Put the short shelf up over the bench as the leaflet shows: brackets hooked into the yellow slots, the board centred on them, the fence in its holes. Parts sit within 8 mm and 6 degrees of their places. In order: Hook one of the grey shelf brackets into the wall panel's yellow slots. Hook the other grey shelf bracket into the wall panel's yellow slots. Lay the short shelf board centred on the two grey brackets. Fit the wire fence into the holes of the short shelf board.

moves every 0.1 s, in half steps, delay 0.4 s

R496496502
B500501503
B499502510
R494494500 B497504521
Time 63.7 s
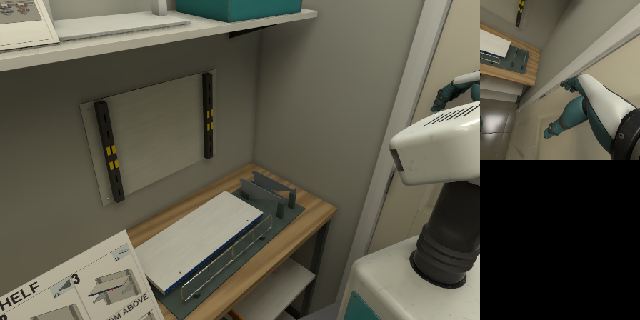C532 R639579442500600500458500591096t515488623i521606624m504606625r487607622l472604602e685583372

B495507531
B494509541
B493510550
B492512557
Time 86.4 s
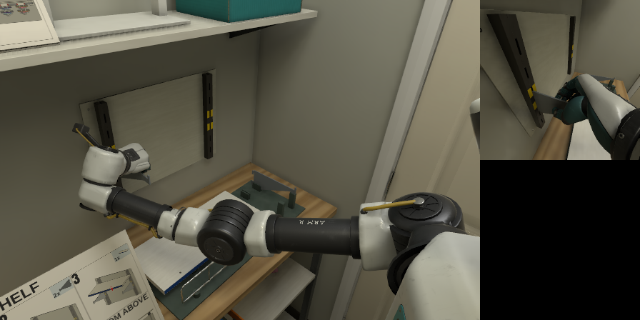C532 R425625447459576550563484576015t515532624i521562625m504561625r487562622l472564609e499610367

hold
R503494497t500496500i500504500m500505500r500504500l500504500
R508484493t500490500i500509500m500510500r500510500l500510500
R513472486l500509500
R518454480
R524442476
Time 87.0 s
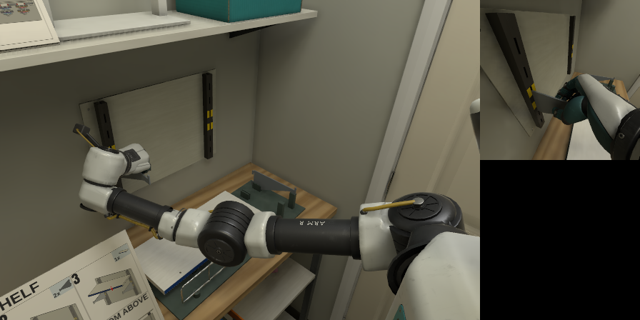C532 R425626447459576550563484576015t515532624i521562625m504561625r487562622l472564609e499610367

R534438482
R543444493
R559468524
R575498553
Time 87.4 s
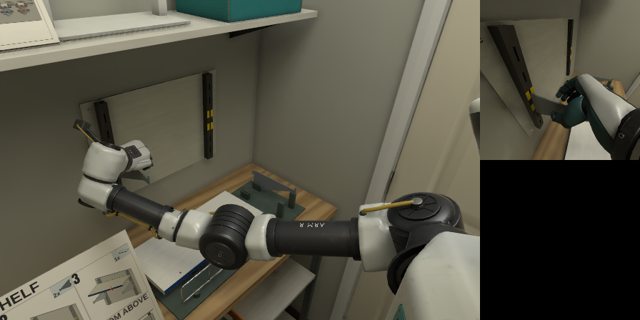C532 R428619444459576550563484576033t515523624i521571625m504571625r487572622l472574609e500613366

R579536573
R571568571501502498500
R562588567
R557592563501502498500
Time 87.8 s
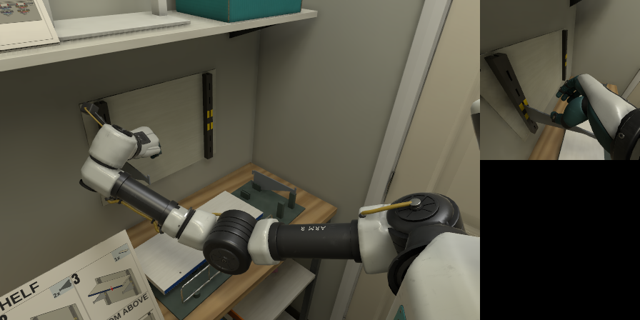C532 R438611446459576550563484576034t515522624i521571625m504571625r487572622l472574609e505619371

R561592560
R569590562498502499500
R577586563
R581580563
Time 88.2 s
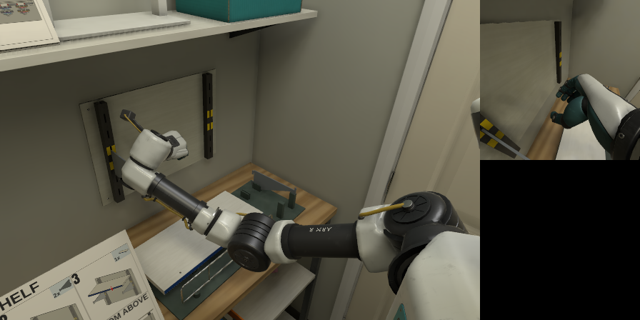C532 R452626461460576551563483576034t515522624i521571625m504571625r487572622l472574609e518630380

R587576561
R590570558500502500500
R595564556
R601558558
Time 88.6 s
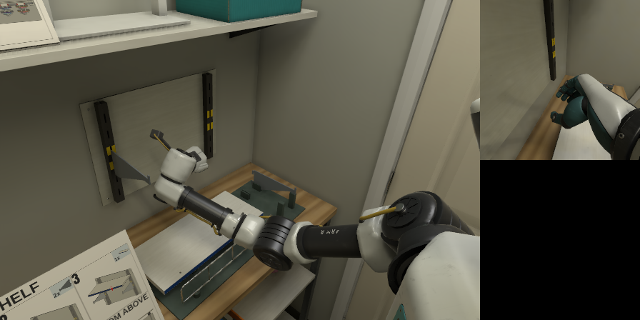C532 R466645475461577550564484575034t515522624i521571625m504571625r487572622l472574609e534637388

R605548558502500501500
R608542557501500503500
R612532557
R615522556501498503500
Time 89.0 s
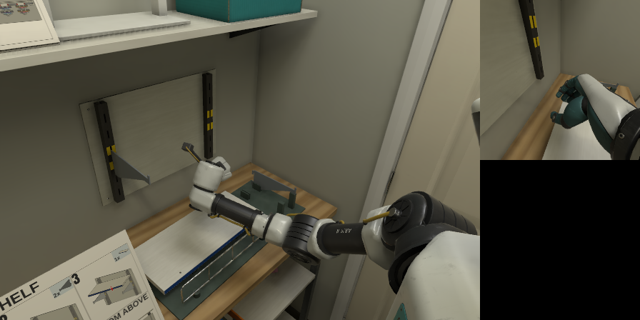C532 R484661488461577551565484575034t515522624i521571625m504571625r487572622l472574609e552639396

R619508558500496504500
R619498558498496504500
R604494556498496504500
R585502549498496504500
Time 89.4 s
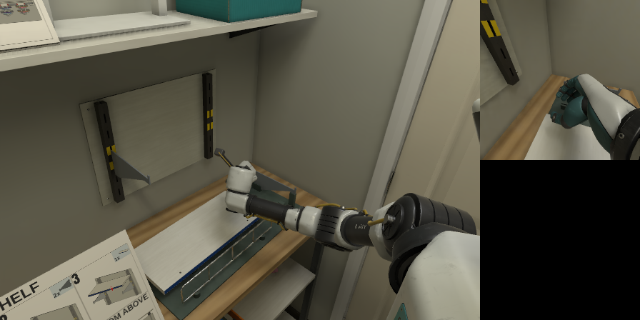C532 R507669500460576551565484575034t515522624i521571625m504571625r487572622l472574609e573634404

R559514535
R534522522
R514518508
R504506502
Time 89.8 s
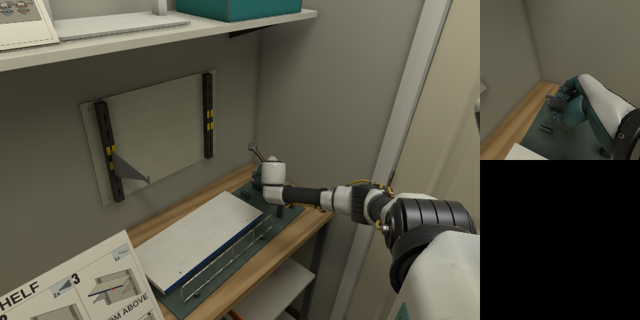C532 R529671513456575549562487577034t515522624i521571625m504571625r487572622l472574609e589621411

hold
hold
R500494496
hold
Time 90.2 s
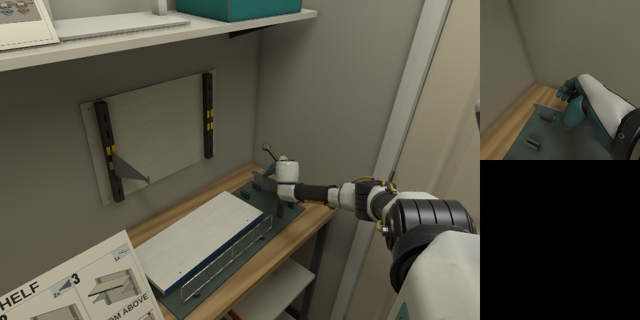C532 R535675517455575548562488578034t515522624i521571625m504571625r487572622l472574609e587623410

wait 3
R498494495
hold
hold
R499496497
hold
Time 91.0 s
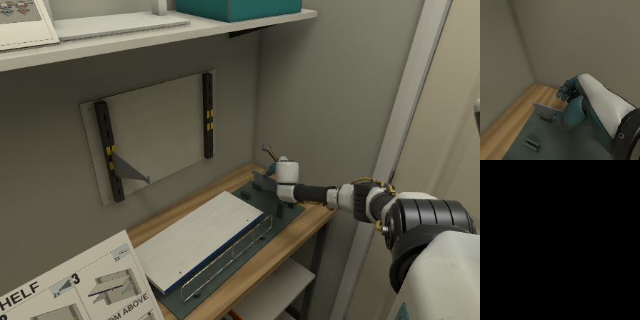C532 R535675517455575548562487577034t515522624i521571625m504571625r487572622l472574609e587623410

hold
R502508496
R502522496
R502534496
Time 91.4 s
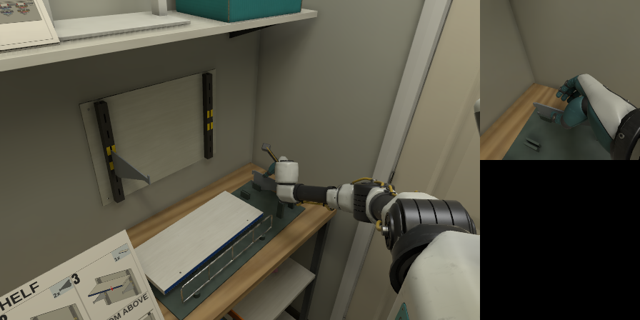C532 R535675517455575548562487577034t515522624i521571625m504571625r487572622l472574609e587624410

R501536498500498500500
R502534496
R502528496
R502514496500500500500
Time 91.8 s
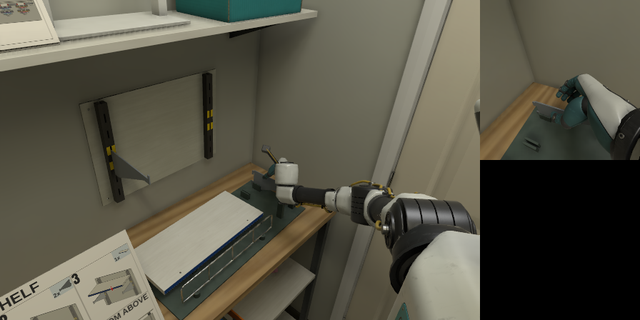C532 R535678517455575548562487577034t515522624i521571625m504571625r487572622l472574609e583627408

hold
hold
Rt500505500i500496500m500495500r500494499l500495500
hold
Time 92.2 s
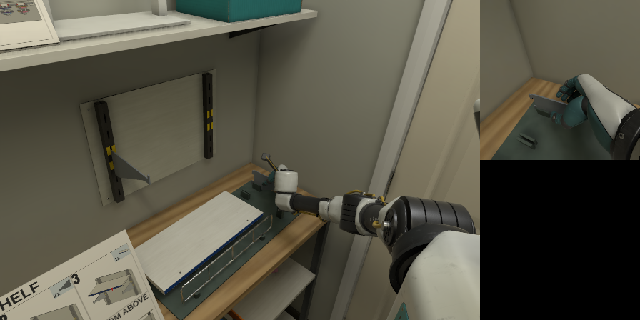C532 R536686518455575548561488578034t515522624i521571625m504571625r487572622l472574609e578632406

R500494496i500495500m500495500r500494500l500495500
Rt500504500i500495500m500495500r500495500l500495500
Ri500495500m500495500r500495500l500494500
Rt500503500i500495500m500495500r500495500l500494500
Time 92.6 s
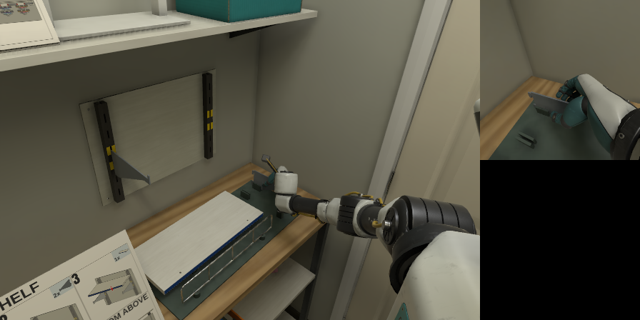C532 R536686518454575547561488578027t515525624i521568625m504568625r487568621l472570609e578631406

Rt500503500i500495500m500495500r500495500l501494500
Rt500504500i500495500m500495500r500495500l501494500
Rt500504500i500495500m500495500r500495500l500494500
Rt500504500i500495500m500495500r500495500l500494500
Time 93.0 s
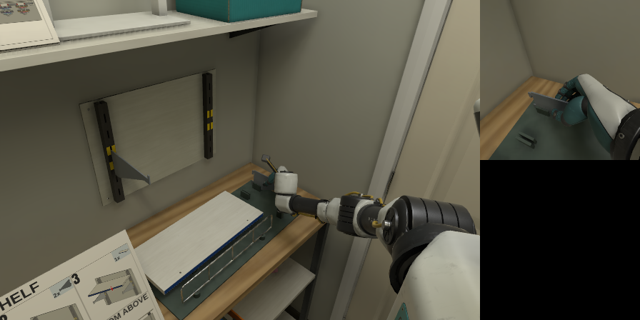C532 R535686518454575547561488578018t515529624i521562625m504562625r487562621l472564609e578631406

Rt500504500i500495500m500495500r500495500l500495500
Rt500504500i500495500m500495500r500495500
Rt500504500i500495500
Rt500501500i500499500m500499500r500495500l500496500
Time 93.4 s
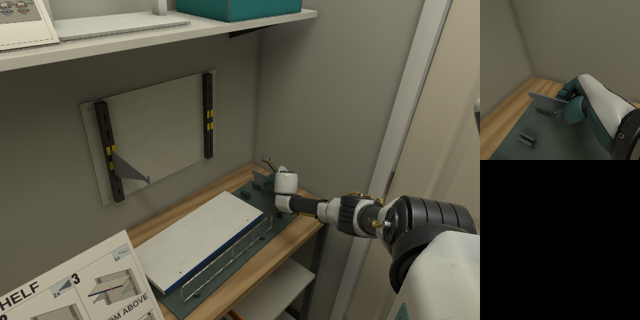C532 R536686518454575547561488578007t515534624i521556626m504556625r487556622l472557610e578631406

Rt500507498i500496498m501499499l500496500
Rt501514495i500492496m501497498
Rt502519493i500492496m501496498
Ri499494496m500497498
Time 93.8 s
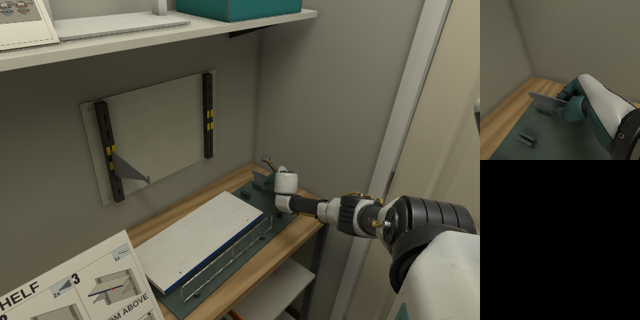C532 R535686518454575547561488578001t515536625i521553626m504551626r487551622l472553610e578631406

Rt502521492i499492496m500495498r501499500l500499500
Rt502520493i499490496r501496498
Rt501518493i499488495
hold
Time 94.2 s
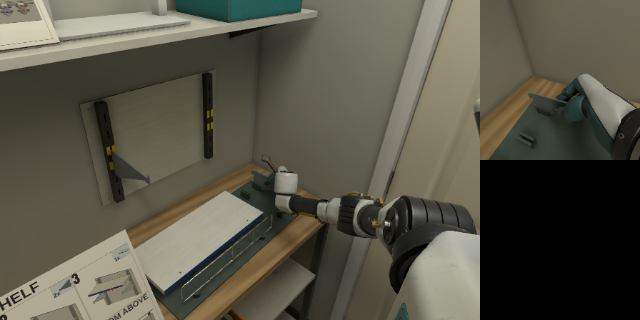C532 R535686518454575547561488578000t516537624i521551626m505550624r487548622l472550609e578631406

hold
R500482496
R500468496
R502456496
R502454496
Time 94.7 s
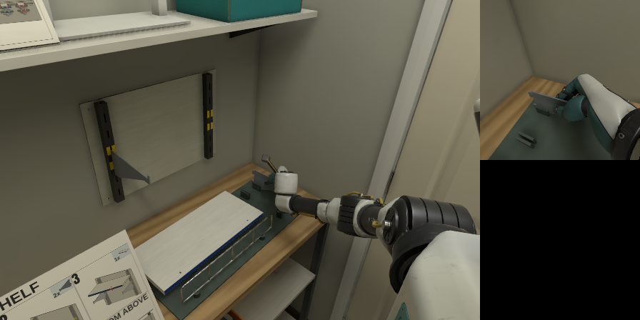C532 R536686518455575547561488578000t516538624i521552626m504550625r487548622l472549610e578631406

R502446496
R500436496
R492420494
R478410490r501499500
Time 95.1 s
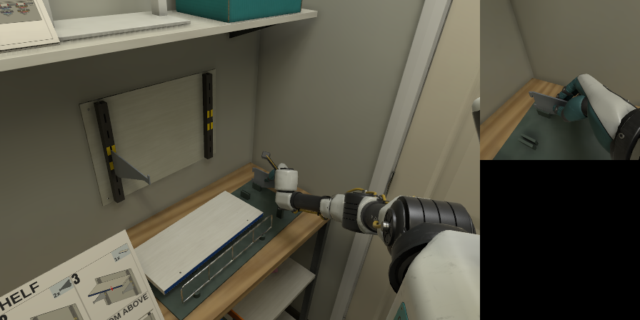C532 R536681518455575548561488578000t515538624i521552626m504550625r487547621l472549610e584627408

R456408485500502500500
R438410481
R430412480498502499500
R428412479498502499500
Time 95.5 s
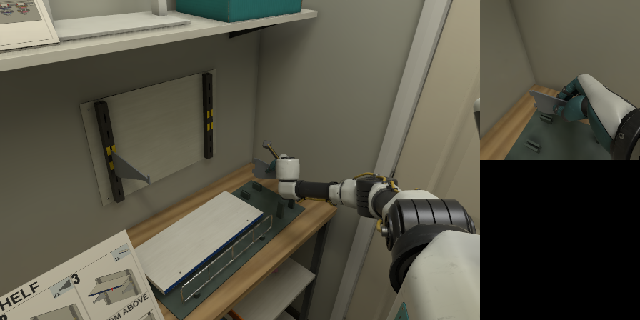C532 R535670518454575548561488578000t515538624i521552626m504550625r487547621l472549610e590618412

R430412480500502500500
R430414480500502500500
R428414481
R428416481502502501500
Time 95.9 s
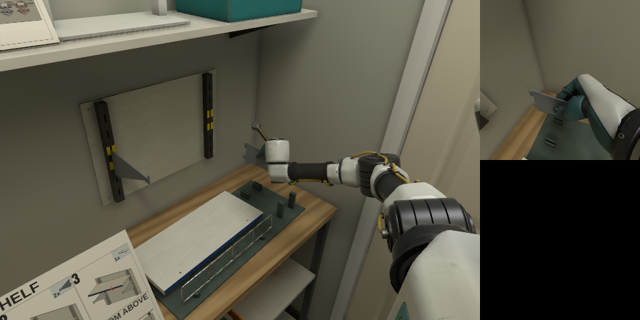C532 R522651515455576548563488577000t515538624i521552626m504550625r488548622l472549610e586609417

R434422481502502501500
R445432486
R459450499502502501500
R473468507
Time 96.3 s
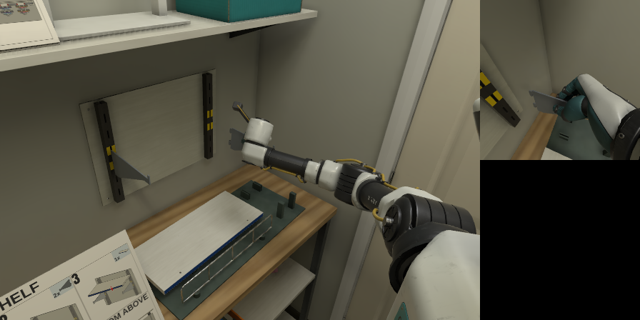C532 R507634511456576548564488576000t515538624i521552626m504550625r488548622l472549610e569618414

R486484507
hold
hold
hold
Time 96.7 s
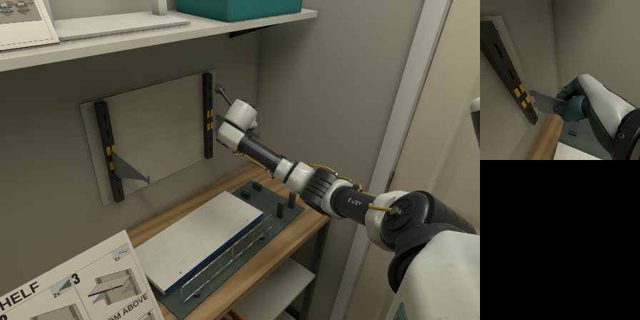C532 R497623510457576549564488576000t515538624i521552626m504550625r488548622l472549610e555619412

hold
hold
hold
hold
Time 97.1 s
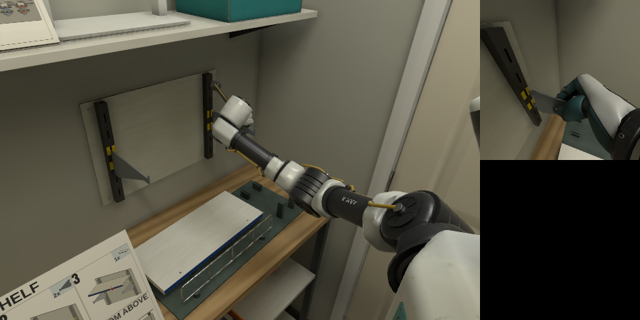C532 R495622511457575549565488575000t515538624i521552626m504550625r488548622l472549610e550618411

R504494495
R506494496
hold
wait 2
R499496497499500497500
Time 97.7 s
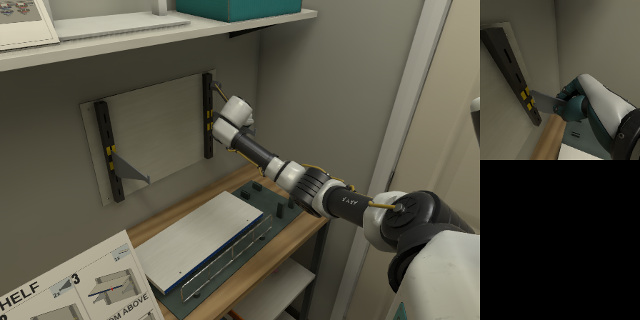C532 R496622511457575550565488575000t515538624i521552626m504550625r488548622l472549610e551618411

R497494501501498494500m500494497r500498499
R495494502501496492500
R495494502500496491500
R492494503
R492494503
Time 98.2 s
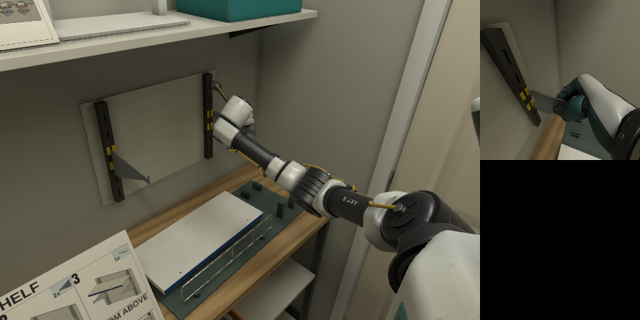C532 R495622512458576549564487575000t515538624i521552626m504550625r488548622l472549609e549618411

R495494502501500498500
R497494503
R493492506
R490494507
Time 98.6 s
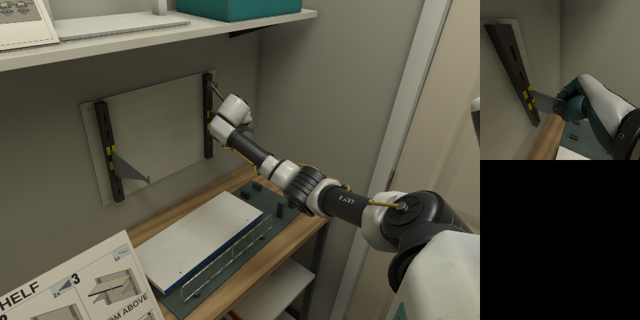C532 R494622513460578548562484577000t515538624i521552626m503549625r488547622l472549609e544616410

R489496506
R499498497500500500500t505519494i499490496m502494497
R500498496
hold
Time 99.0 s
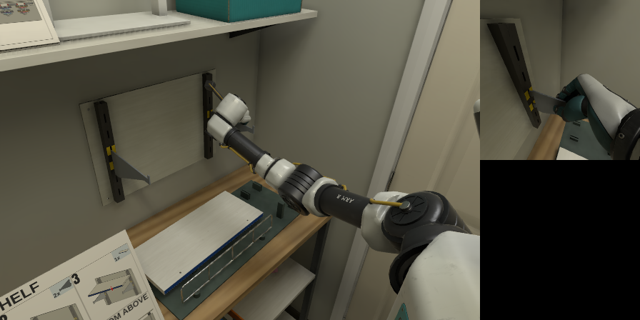C532 R493622514461579548562484577000t514538624i521551625m503549625r487548622l472549610e542615409

Rt506519493i500489496m500494497
hold
hold
hold
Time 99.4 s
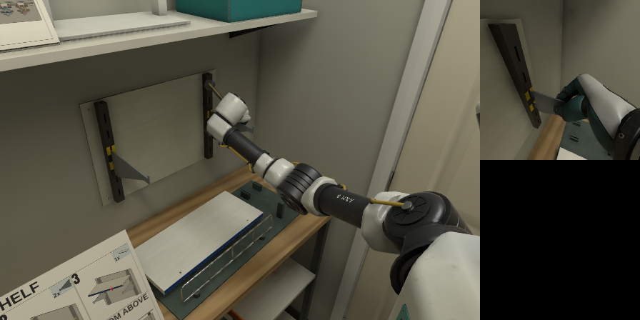C532 R493622515462579548562484577000t513538624i520552626m505550625r487548622l472549610e541614409

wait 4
Rt507519493
hold
hold
R503496493
R508496486
R512492483500502500500
R509488480498502499500
hold
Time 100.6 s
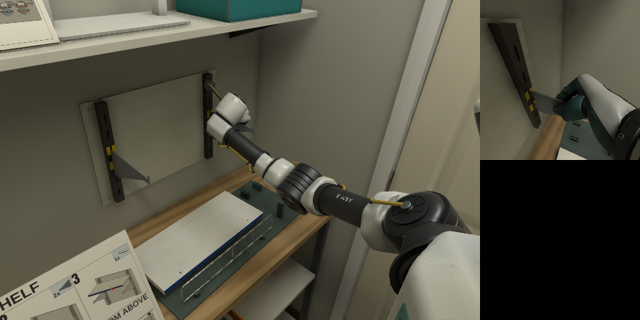C532 R493622514461579548562484577000t515537625i521551626m504549625r487548622l472549610e542615410

hold
R504494495r499500500
hold
hold
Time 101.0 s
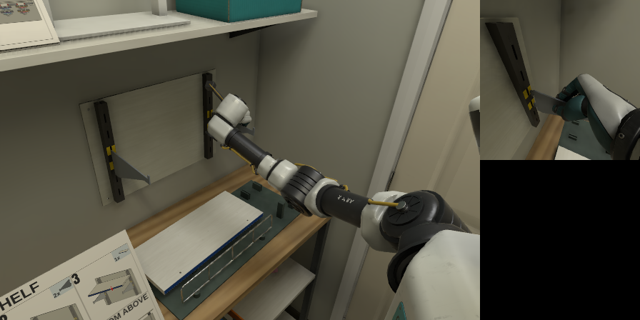C532 R494622512462579548563484576000t516537625i521552626m504549625r488547622l472549610e545617410

hold
hold
hold
hold
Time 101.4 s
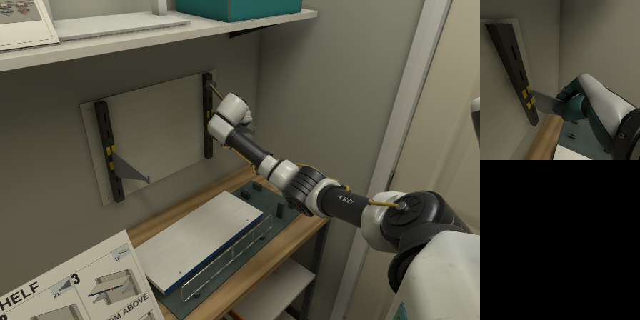C532 R495622512462579548563484576000t516538625i521552626m504549625r487547622l472549610e545617410

R504492495
Rt503519492m500494496r501500500
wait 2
R501494498
R499494502499498497500
R497494503499496497500
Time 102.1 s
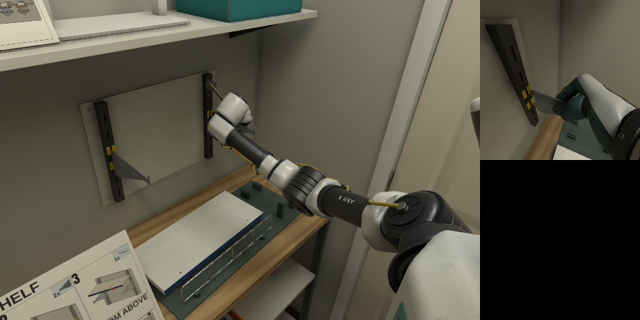C532 R495621512462579548563484576000t516538624i521552626m504549625r487547622l472549610e546616410

R496494505499496497500
R496494505501498498500
R494492504
R495494502
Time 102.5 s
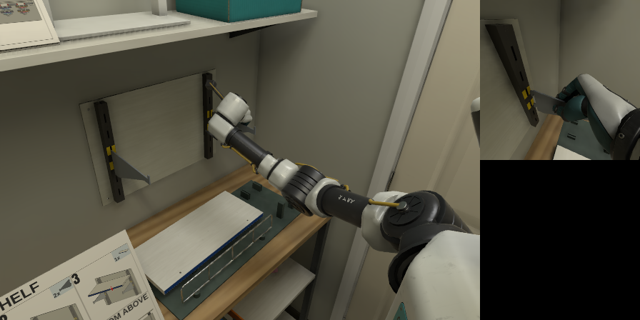C532 R494621513463580547562484577000t516538624i521552626m504549624r487547622l472549610e544615410

R495494502t502518493r501497499
R491492505
R489494506
R489496506
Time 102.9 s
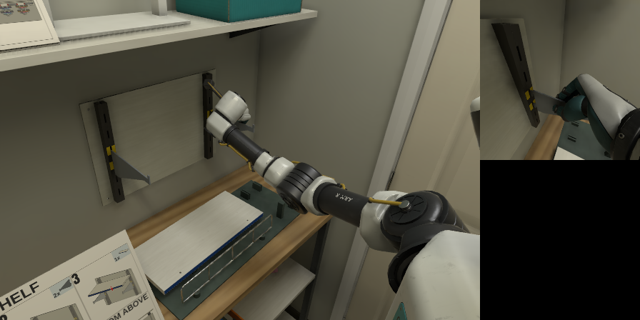C532 R493621514463581546561483578000t515538624i521552626m504549624r487548622l472549610e541614409

R500496496500500500500t506519493m501494497r500498499
hold
hold
hold
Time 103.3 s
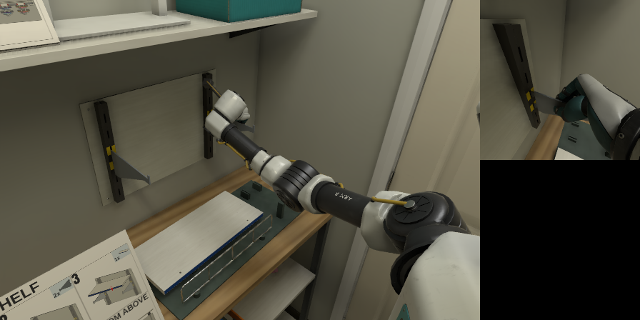C532 R493621515463581546561483578000t513537624i521551626m504549624r488547622l472549610e538611409

hold
hold
hold
Rt506520493
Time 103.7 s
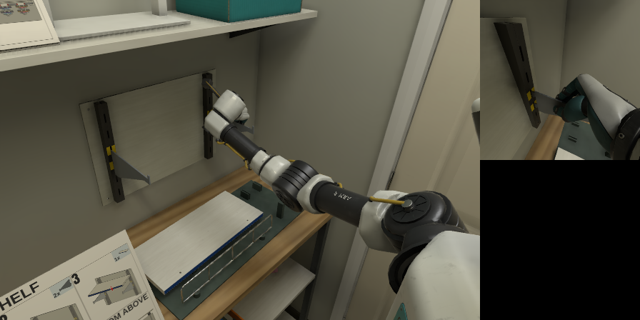C532 R492621515463581546561483578000t514537624i521551626m504549624r488547622l472549610e539612409

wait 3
R506496492
R513494486
R516492483497500501500
R514488484
R508490486497498501500
hold
